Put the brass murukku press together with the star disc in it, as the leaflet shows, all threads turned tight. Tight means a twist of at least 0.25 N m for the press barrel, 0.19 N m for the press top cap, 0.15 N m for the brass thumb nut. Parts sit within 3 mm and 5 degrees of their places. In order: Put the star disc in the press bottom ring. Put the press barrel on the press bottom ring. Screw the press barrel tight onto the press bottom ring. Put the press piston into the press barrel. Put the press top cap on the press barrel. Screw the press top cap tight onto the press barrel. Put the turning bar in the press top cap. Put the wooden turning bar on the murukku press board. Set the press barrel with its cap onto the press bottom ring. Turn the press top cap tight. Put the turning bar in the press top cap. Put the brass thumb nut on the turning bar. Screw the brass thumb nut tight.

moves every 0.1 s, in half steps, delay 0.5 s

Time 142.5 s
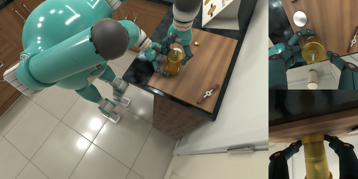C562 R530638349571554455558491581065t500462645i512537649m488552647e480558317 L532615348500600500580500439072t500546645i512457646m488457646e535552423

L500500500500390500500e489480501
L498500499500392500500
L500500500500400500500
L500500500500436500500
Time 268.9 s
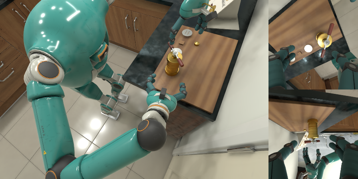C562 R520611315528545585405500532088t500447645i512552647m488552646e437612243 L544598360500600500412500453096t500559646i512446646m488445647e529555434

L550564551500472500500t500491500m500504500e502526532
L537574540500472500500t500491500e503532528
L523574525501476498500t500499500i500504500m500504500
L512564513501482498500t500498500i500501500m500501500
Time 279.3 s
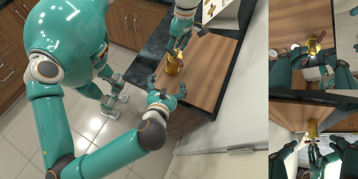C562 R520611315528545585405500532088t500447645i512552647m488552646e437611243 L531604347500600500443500418026t500522646i512479646m488478646e529554421

L500500500499396502500
L502500501500396500500
L502500501500396500500e485474501
L500500500500396500500
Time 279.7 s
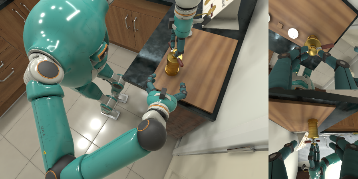C562 R520611316528545585405500532088t500447645i512552647m488552646e437611243 L531604347500600500518500402026t500522646i512479646m488478646e527550422

L499498502500396500500
L499500502500396500500
L499500502498394499500
L498500499498394499500
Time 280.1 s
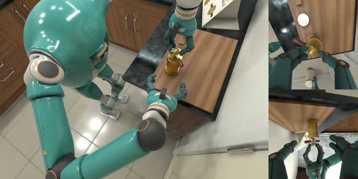C562 R520611315528545585405500532088t500447645i512552647m488552646e437611243 L532604347500600500582500443026t500522646i512479646m488478646e525546422

L500500500499396502500e492488499
L499500502499396502500
L499500502500396500500
L498500499500402500500
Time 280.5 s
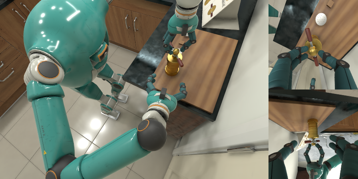C562 R520611315528545585405500532088t500447645i512552647m488552646e437611243 L532604347500600500598500517026t500522646i512479646m488478646e522542422

L498500499500438500500
L500500500
hold
hold
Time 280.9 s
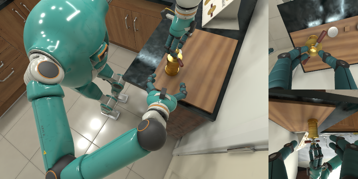C562 R520611315528545585405500532088t500447645i512552647m488552646e437611243 L532604348500600500557500582026t500522646i512479646m488478646e519538422

L502500501500504500500t500495500i500504500m500504500
L502498501500506500500t500494500m500505500
L501498503500508500500t500494500i500504500
L502500501500508500500t500494499i500505500m500505500
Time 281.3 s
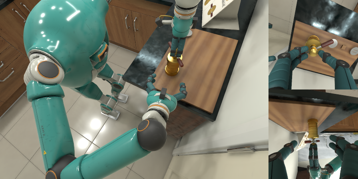C562 R520611315528545585405500532088t500447645i512552647m488552646e437611243 L531604348500600500524500597026t500522646i512479646m488478646e518537421

L500504500500508500500t500500499m500505500
L500506500500514500500t500496498i500502499m500502499
L500508500500548500500t500489496i500506498m500506498
L502508501500584500500t500482493i500510496m500509496
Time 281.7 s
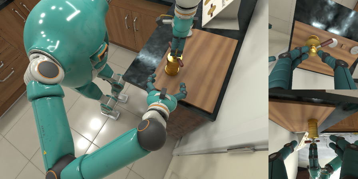C562 R520611315528545585405500532088t500447645i512552647m488552646e437611243 L532604348500600500526500596019t500518646i512482646m488482646e518537422

L502506501502602501500t500481492i500512495m500511495
L501506498502604501500m500512495
L501508498500606500500
L501508498500606500500
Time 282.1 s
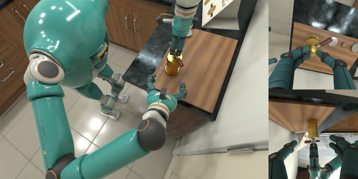C562 R520611315528545585405500532088t500447645i512552647m488552646e437611243 L532604348500600500537500593017t500518645i512484646m488484646e520538422

L500506500503604499500t500484493e511520498
L498508499503604499500
L498508499502606501500
L500508500502606501500
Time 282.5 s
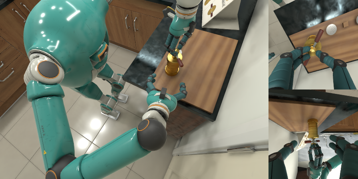C562 R520611315528545585405500532088t500447645i512552647m488552646e437611243 L532604348500600500590500544014t500515645i512484646m488484646e523544423

L500508500500604500500e509516499
L499508502500606500500
L499508502503606499500
L500508500503606499500
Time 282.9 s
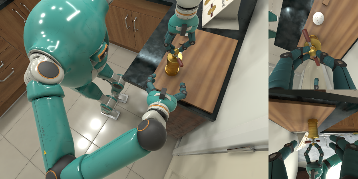C562 R520611315528545585405500532088t500447645i512552647m488552646e437611243 L532605347500600500595500468014t500515645i512484646m488484646e526548422

L499508502502606501500
L499508502502606501500
L499508502503606499500e507516498
L501508503503606499500e506514502
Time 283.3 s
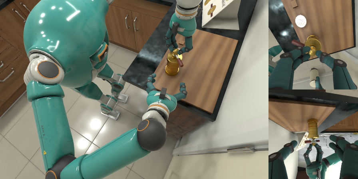C562 R520611315528545585405500532088t500447645i512552647m488552646e437611243 L532605347500600499545499411014t500515645i512484646m488484646e528552422

L501508503502604501500e506516500
L501508503502606501500
L501508503503606499500
L501508503501604498500
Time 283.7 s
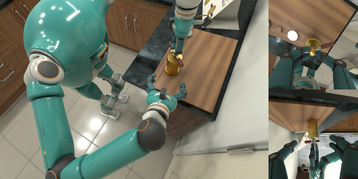C562 R520611315528545585405500532088t500447645i512552647m488552646e437611243 L531605347500600500469500405014t500515645i512484646m488484646e530556422

L501508503502604501500
L503508503502606501500e505516498
L502508501502606501500e504514499
L504508501501604498500e506518500
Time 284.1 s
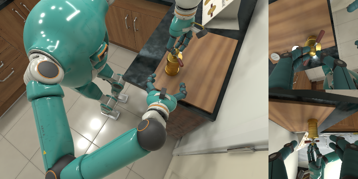C562 R520611315528545585405500532088t500447645i512552647m488552646e437611243 L531605347500600500411500454014t500515645i512484646m488484646e531559421

L504508501501604498500e506518496
L504508501502606501500t500486495i500510497m500510497e505518498
L503508499502606501500e504514495
L503508499503598499500
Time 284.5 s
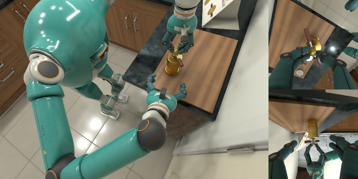C562 R520611315528545585405500532088t500447645i512552647m488552646e437611243 L531605348500600500405500530014t500515645i512484646m488484646e532563421

L503508499501562498500
L503508499500524500500
Lt500485494i500511496
hold
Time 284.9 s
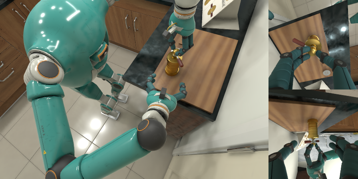C562 R520611316528545585405500532088t500447645i512552647m488552646e437611243 L531605348500600500453500588014t500515645i512484646m488484646e533565421

Lt500489495i500508497m500508497
L500506500502496501500t500496499i500503499m500503499
L500504500502494501500t500501500i500499500m500499500
L501500498500492500500t500502500i500498500m500498500
